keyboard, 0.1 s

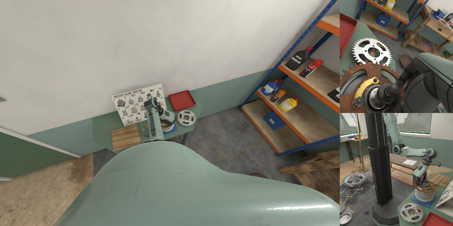R -16 850 458, -9 100 0, 99 9 -8, 1, tips 22 41 130, 24 69 131, 8 52 89, -13 48 79. Base. Head -14 58. Camera 993, 0 84 54, 100 0 0

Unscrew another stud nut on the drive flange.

> d1 q4 x1 thumb 1 4 -1 index 1 -3 -2 middle 0 0 -2 ring 0 0 -2
